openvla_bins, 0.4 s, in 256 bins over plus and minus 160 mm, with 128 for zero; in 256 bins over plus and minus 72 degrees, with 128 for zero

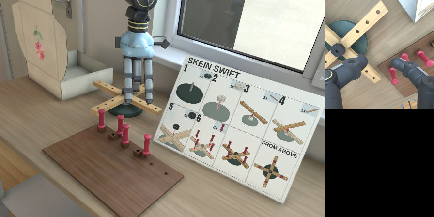R -93 -81 913, -11 85 51, 19 52 -83, 42, tips 0 -34 176, 30 121 161, 0 31 178, -30 122 159. Camera 560, 11 -86 -50

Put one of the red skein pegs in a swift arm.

151 165 68 130 115 121 69 128 128 128 128 129 127 128 128 128 128 129 127
